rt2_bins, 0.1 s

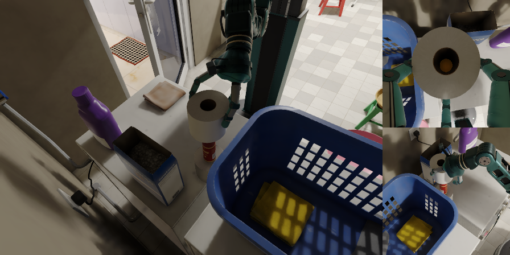R 731 187 330, 46 -11 -88, -55 -81 -19, 114, tips 0 -68 153, 58 34 153, -52 30 154. Camera 1070 430 782, -43 -44 -79, -63 77 -9

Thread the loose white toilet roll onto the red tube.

0 128 128 128 128 128 128 84 128 128 128 128 128 128 128 128 128
